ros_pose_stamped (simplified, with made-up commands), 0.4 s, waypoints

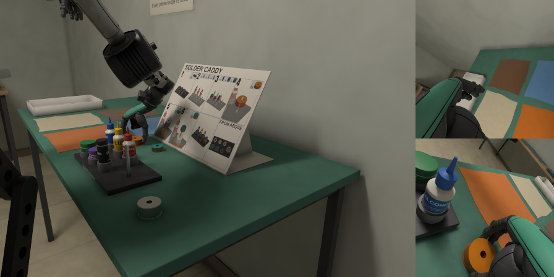R 502 -231 18, 1 0 -100, 28 96 0, 48, tips 14 14 124, 24 78 125, 6 77 126, -10 40 61, -21 40 55. L 597 -19 424, 0 0 -100, -100 0 0, 96, tips 15 12 123, 21 -106 124, 4 -106 125, -13 -107 122, -28 -104 102. Base. Camera -471 -507 334, 95 2 -30, 3 -100 0
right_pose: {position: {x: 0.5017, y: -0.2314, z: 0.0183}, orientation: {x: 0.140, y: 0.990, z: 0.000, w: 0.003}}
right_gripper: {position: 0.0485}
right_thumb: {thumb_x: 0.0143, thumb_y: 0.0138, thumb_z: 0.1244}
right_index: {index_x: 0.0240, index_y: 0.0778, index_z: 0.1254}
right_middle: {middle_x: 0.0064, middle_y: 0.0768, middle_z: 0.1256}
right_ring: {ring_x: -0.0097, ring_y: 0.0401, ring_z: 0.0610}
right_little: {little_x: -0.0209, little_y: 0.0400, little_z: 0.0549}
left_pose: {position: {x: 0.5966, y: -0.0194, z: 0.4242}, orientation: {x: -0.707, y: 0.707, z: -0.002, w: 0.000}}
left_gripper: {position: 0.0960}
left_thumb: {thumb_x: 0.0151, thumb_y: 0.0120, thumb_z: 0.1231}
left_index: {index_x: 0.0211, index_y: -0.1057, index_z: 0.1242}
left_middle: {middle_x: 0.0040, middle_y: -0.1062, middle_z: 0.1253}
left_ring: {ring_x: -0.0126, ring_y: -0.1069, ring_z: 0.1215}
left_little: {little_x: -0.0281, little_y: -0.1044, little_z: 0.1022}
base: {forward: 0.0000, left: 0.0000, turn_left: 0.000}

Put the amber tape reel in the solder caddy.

right_pose: {position: {x: 0.5019, y: -0.2316, z: 0.0230}, orientation: {x: 0.140, y: 0.990, z: 0.000, w: 0.003}}
right_gripper: {position: 0.0339}
right_thumb: {thumb_x: 0.0151, thumb_y: 0.0294, thumb_z: 0.1225}
right_index: {index_x: 0.0231, index_y: 0.0692, index_z: 0.1245}
right_middle: {middle_x: 0.0062, middle_y: 0.0691, middle_z: 0.1241}
right_ring: {ring_x: -0.0096, ring_y: 0.0406, ring_z: 0.0575}
right_little: {little_x: -0.0210, little_y: 0.0401, little_z: 0.0523}
left_pose: {position: {x: 0.5965, y: -0.0195, z: 0.4242}, orientation: {x: -0.707, y: 0.707, z: -0.002, w: 0.000}}
base: {forward: -0.0001, left: -0.0001, turn_left: 0.000}
